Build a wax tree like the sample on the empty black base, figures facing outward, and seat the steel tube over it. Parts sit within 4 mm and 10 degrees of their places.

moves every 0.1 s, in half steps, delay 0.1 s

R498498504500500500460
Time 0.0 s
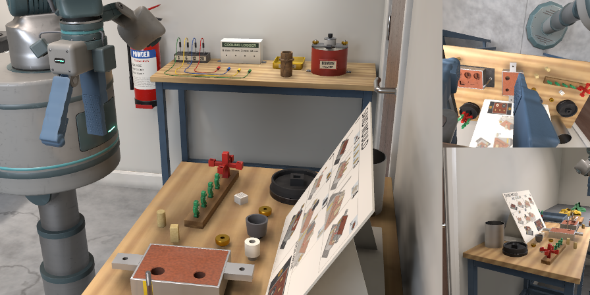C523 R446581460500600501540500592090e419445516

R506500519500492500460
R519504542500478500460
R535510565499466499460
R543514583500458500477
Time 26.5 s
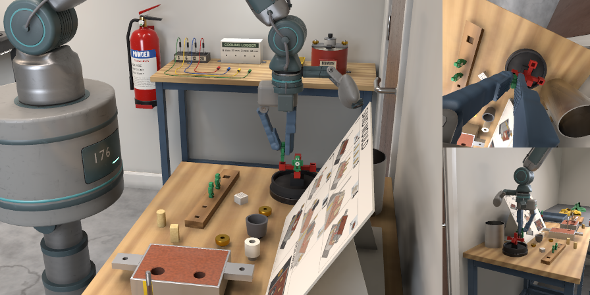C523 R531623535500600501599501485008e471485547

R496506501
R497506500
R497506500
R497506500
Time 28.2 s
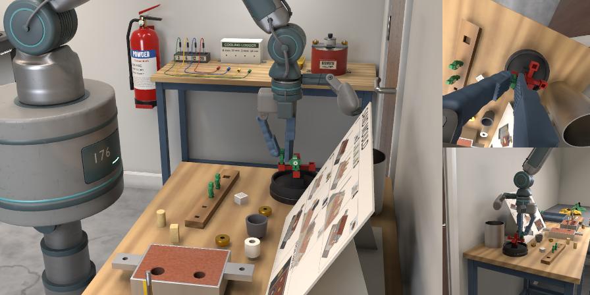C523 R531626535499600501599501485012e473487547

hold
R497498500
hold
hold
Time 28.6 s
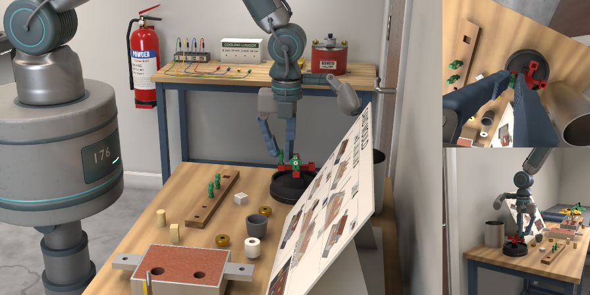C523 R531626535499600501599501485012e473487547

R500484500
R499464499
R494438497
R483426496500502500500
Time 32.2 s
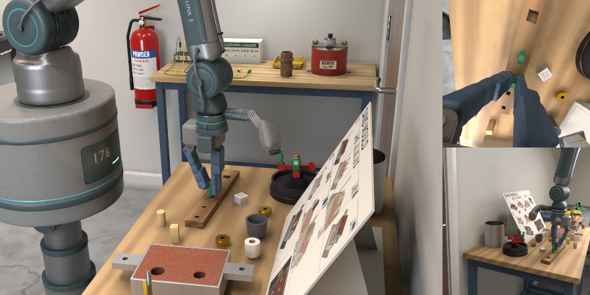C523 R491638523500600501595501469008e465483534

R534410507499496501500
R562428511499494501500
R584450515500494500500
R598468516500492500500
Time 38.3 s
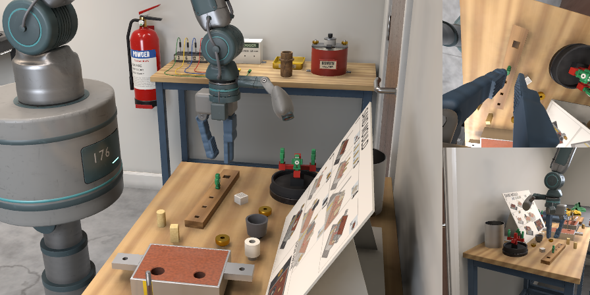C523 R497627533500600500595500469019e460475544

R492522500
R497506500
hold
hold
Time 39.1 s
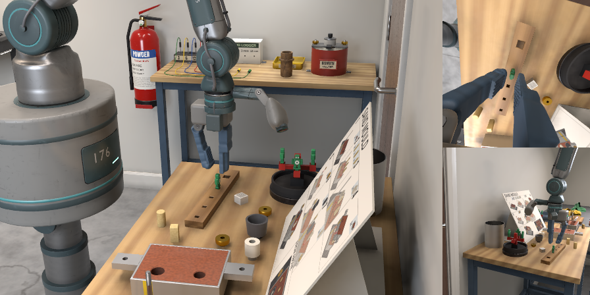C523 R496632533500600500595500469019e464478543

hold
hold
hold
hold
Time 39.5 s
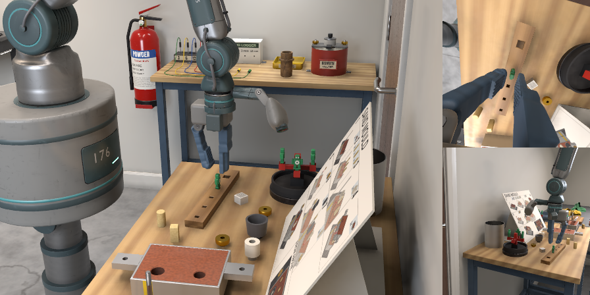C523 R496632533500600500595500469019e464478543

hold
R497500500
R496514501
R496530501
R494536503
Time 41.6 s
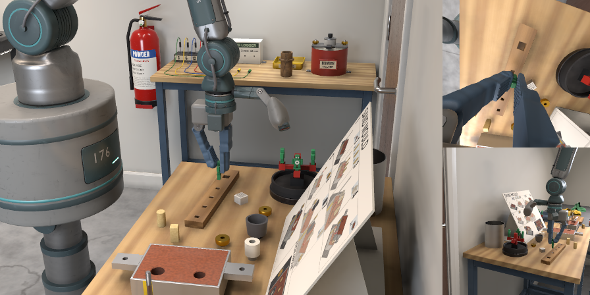C523 R497630534499600500598501479008e463477544

R576444518500416500500
R577450519500412500500
R577450519501412499500
R577450519501412499500
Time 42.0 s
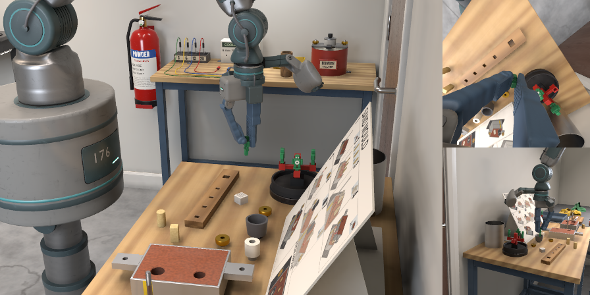C523 R513617538499600500592501539008e461475550

R577452519501412499500
R577460519500412500500
R573476518500418500500
R555522513501438499500
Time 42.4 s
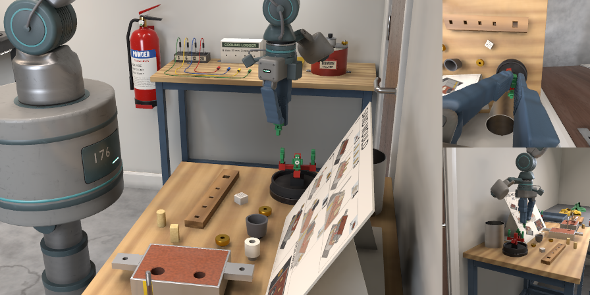C523 R531608542499600500547501588008e464477553

R532566506501460499500
R513572502501480499500
R501554501
R497526500
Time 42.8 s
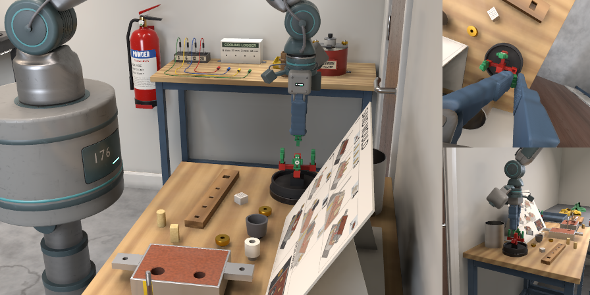C523 R540618544499600500515500599008e473486553

hold
hold
hold
hold
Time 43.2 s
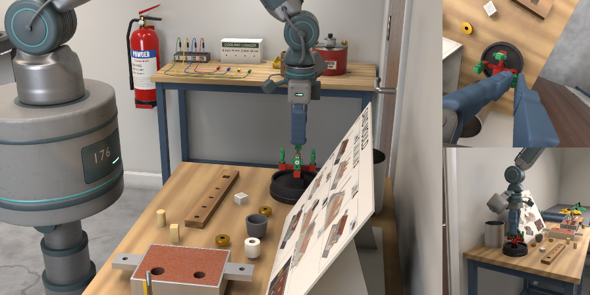C523 R540622544500600500515500599008e475488553

hold
R497502500
R497504500500502500500
R497506500
R497506500
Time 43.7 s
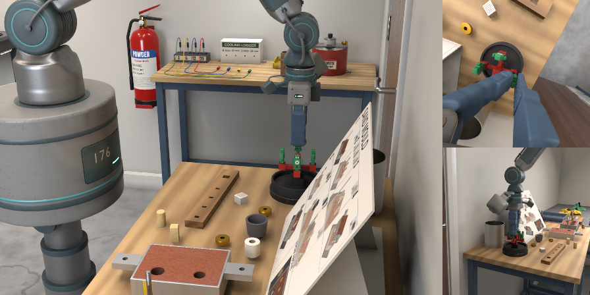C523 R540623544499600500516500599008e475488553

R497506500
R497506500
R499506499
R497506497
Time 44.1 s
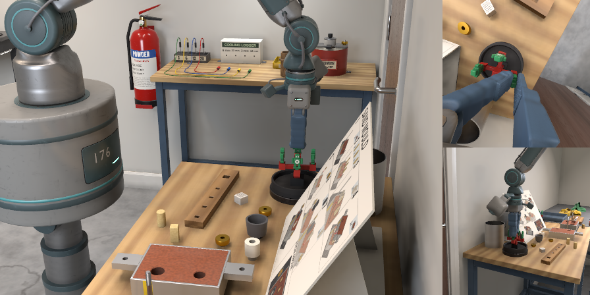C523 R540625544499600500516500599008e476489553

R497504497
R497502497
hold
hold
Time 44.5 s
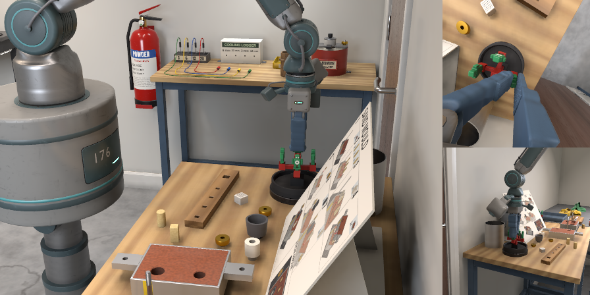C523 R540626544499600500516500599008e477490553

hold
hold
hold
hold
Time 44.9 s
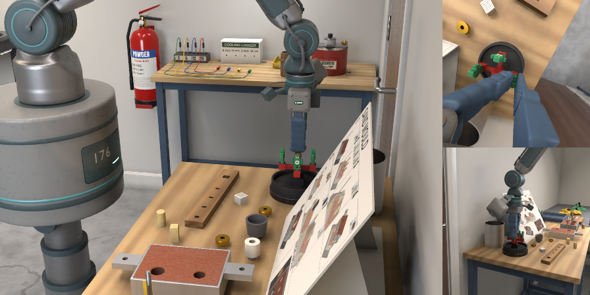C523 R540626544499600500516500599008e477490553

R497498500500500500504
hold
hold
hold
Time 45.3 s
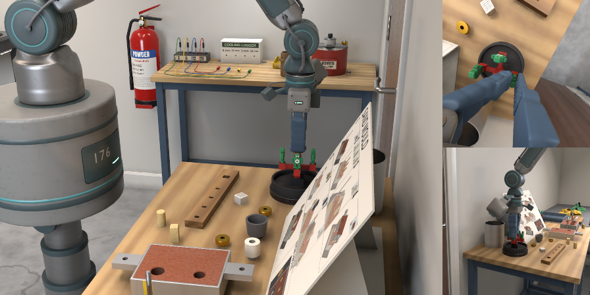C523 R540626544499600500516500599012e477490553

hold
hold
hold
hold
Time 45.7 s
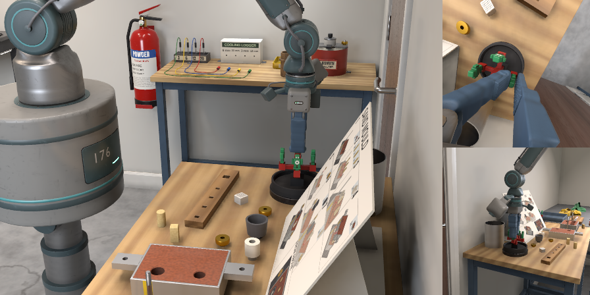C523 R540626544499600500516500599012e477490553

hold
hold
R497478500
R499456501
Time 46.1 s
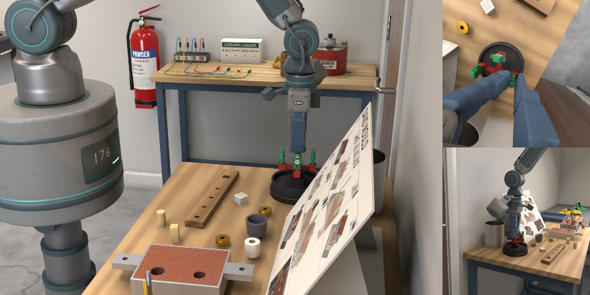C523 R540626544499600500516500599012e477490553

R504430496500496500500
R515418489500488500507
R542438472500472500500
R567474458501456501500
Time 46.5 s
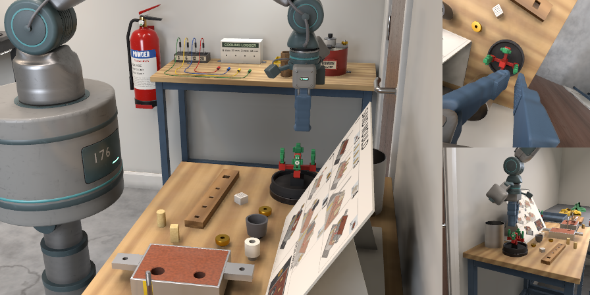C523 R543611542500600500509500600019e472484553

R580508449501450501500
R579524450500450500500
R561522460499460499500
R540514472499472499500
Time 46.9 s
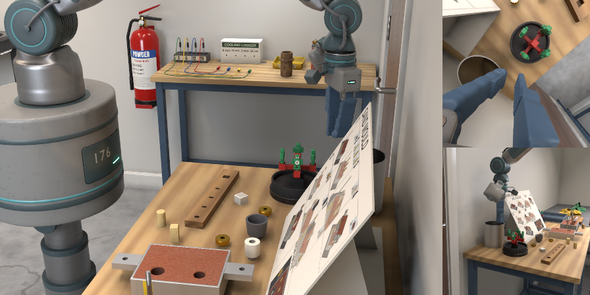C523 R560613532498600501473499596019e480496548

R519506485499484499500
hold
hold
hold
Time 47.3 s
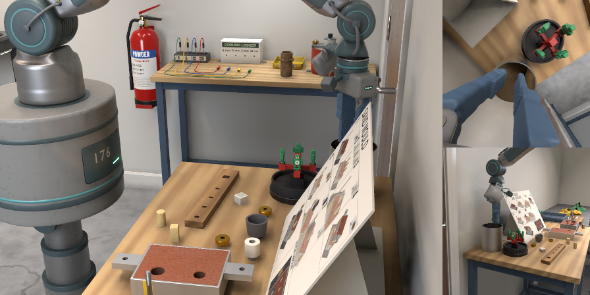C523 R564615529499600500463499593019e484502546

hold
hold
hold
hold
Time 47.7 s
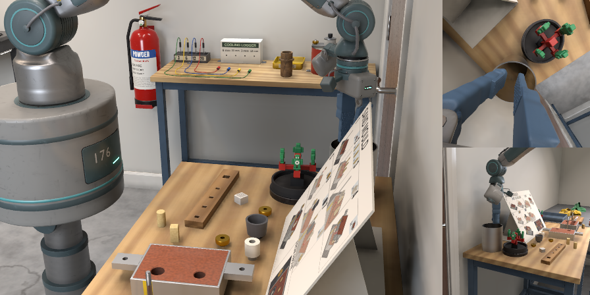C523 R564615529499600500463500593019e483502546

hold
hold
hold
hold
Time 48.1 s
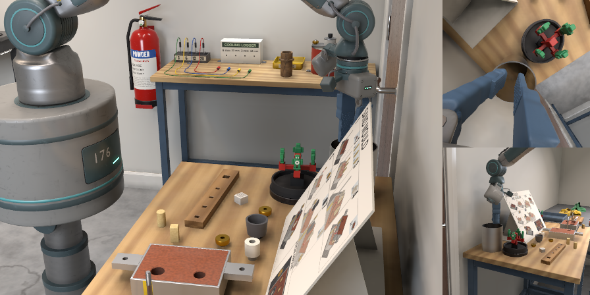C523 R564615529499600500464500593019e483502546

hold
R496496531501500499500
R494496559
R493496566
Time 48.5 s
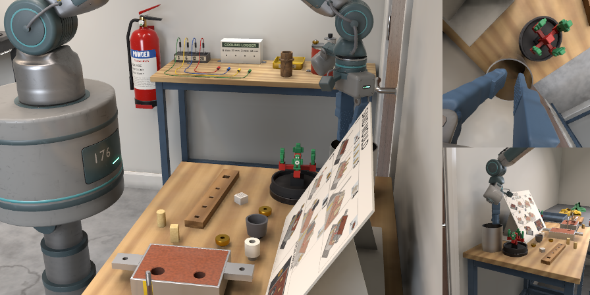C523 R564615534499600501464499593019e483502547

R493496555
R496496531
hold
hold
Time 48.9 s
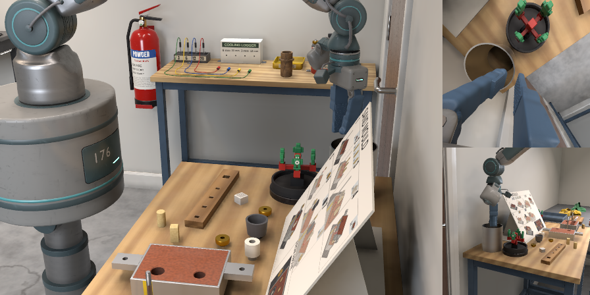C523 R563615544500600500464500593019e483499553

hold
hold
hold
R497514500
R499530499
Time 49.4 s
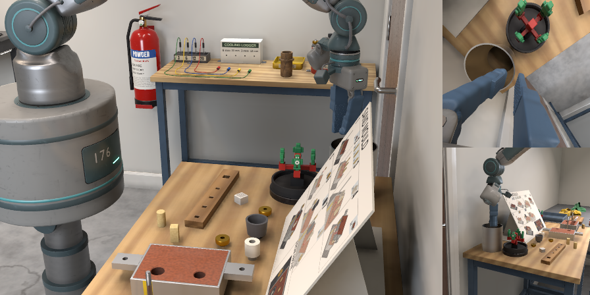C523 R563615543499600500464499593019e483499553

R497538497
R497534497499502499500
R496530496
R499522496
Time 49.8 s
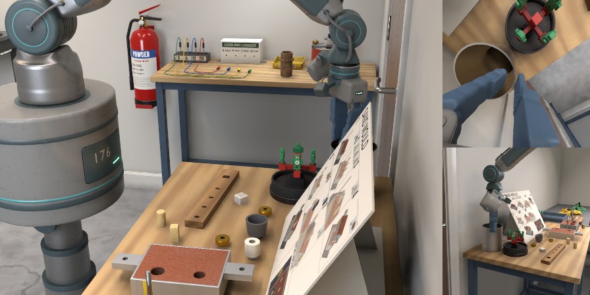C523 R563623543499600500464500593019e485504553

R500510494
R497502497
hold
R497496500501500499481
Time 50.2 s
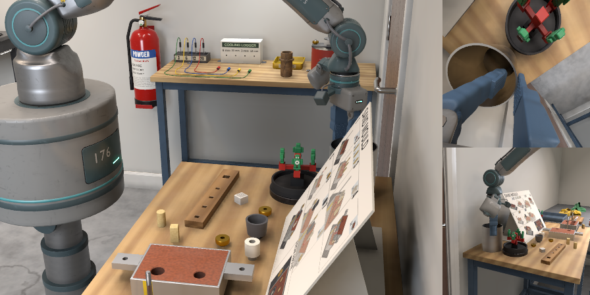C523 R564626542500600500464500593019e486506552

hold
hold
hold
hold
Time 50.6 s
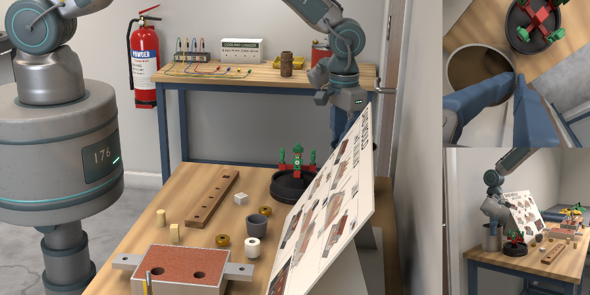C523 R564626542500600500464500593003e486506552

hold
hold
R496496498500500500500
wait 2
R496470498
R496442498
R500414497
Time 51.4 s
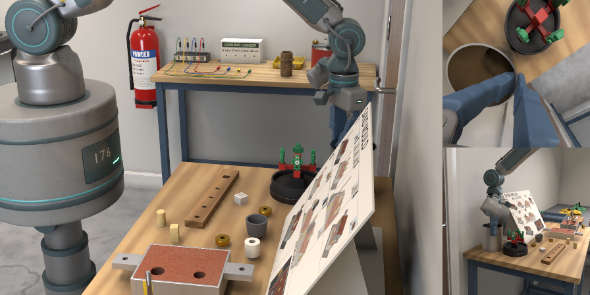C523 R563625543499600501464499593003e486505552

R499398499
R497396500
R494402500
R477412502
